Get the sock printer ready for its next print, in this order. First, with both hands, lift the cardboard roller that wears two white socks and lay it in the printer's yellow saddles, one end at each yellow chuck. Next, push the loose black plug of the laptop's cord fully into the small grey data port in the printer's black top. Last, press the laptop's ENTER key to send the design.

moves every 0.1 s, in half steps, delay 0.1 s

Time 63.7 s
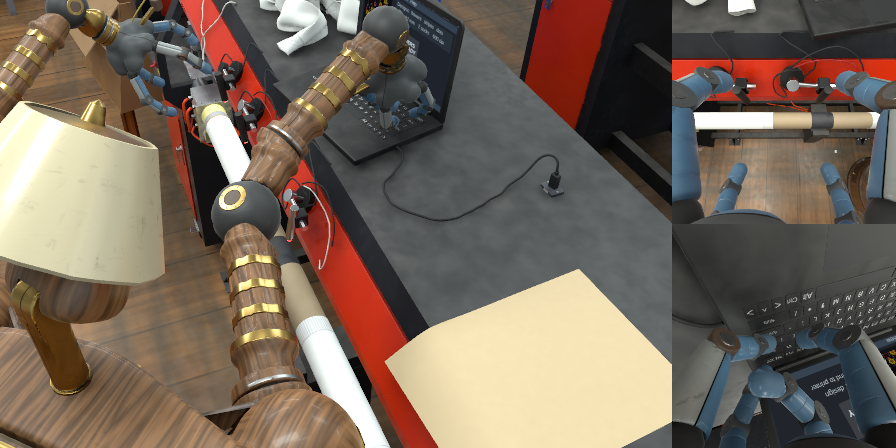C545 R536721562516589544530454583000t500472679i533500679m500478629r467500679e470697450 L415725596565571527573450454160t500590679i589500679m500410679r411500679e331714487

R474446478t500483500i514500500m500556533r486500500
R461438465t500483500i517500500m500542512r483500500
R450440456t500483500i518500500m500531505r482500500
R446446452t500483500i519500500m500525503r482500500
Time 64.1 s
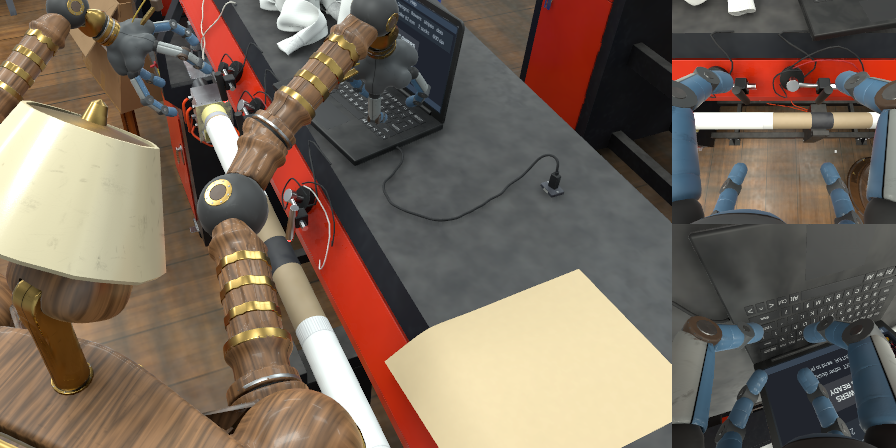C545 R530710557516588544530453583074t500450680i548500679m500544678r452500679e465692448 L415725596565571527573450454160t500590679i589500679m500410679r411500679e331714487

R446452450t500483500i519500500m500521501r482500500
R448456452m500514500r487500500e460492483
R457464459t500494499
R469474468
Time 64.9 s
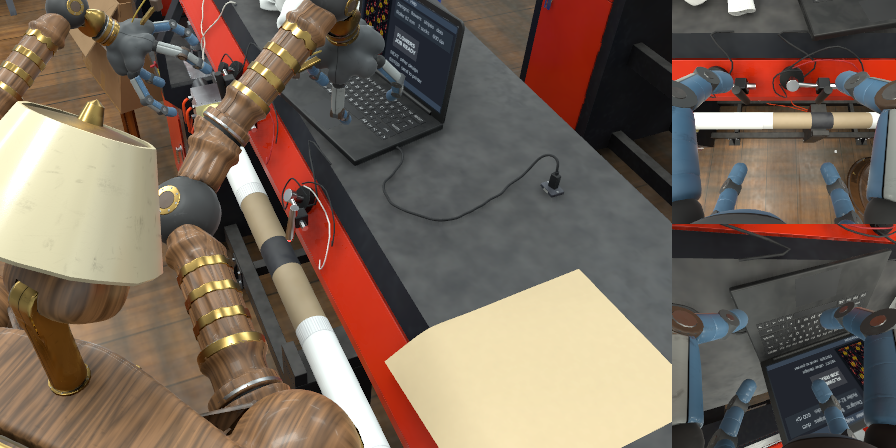C545 R514697545516588544530453583120t500431679i569500679m500570679r431500679e449687441 L415725596565571527573450454160t500590679i589500679m500410679r411500679e331713487

hold
hold
hold
hold
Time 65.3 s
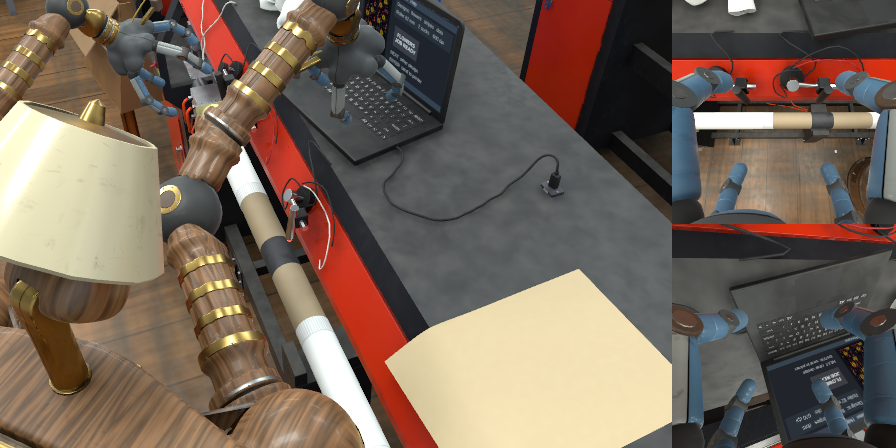C545 R514697545516589544530454583120t500431679i569500679m500570679r431500679e449687441 L415725596565571527573450454160t500590679i589500679m500410679r411500679e331713487

hold
hold
hold
hold
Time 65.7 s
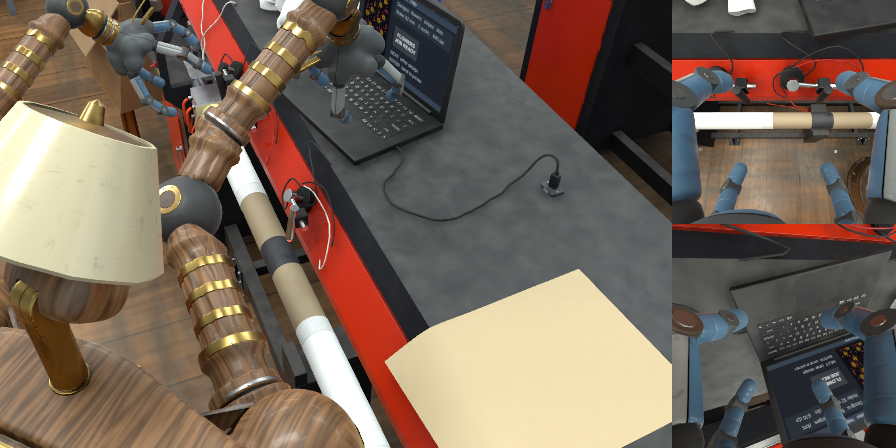C545 R514697545516589544530454583120t500431679i569500679m500570679r431500679e449687441 L415725596565571527573450454160t500590679i589500679m500410679r411500679e331713487

hold
hold
hold
hold
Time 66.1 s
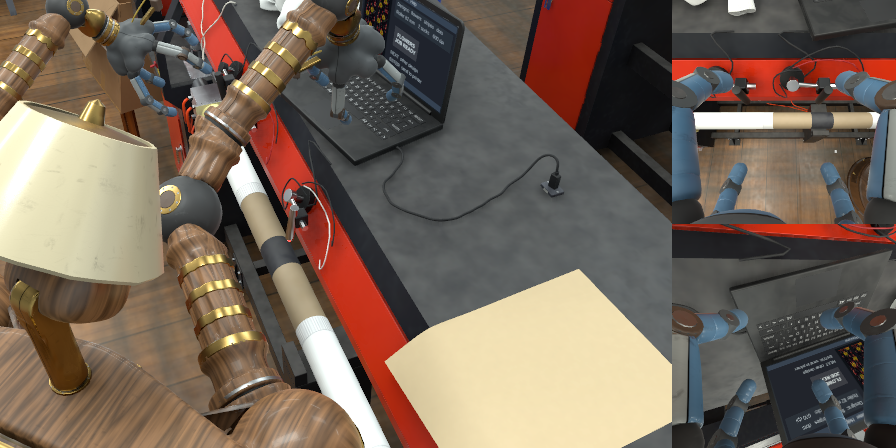C545 R514697545516589544530454583120t500431679i569500679m500570679r431500679e449687441 L415725596565571527573450454160t500590679i589500679m500410679r411500679e331713487

done
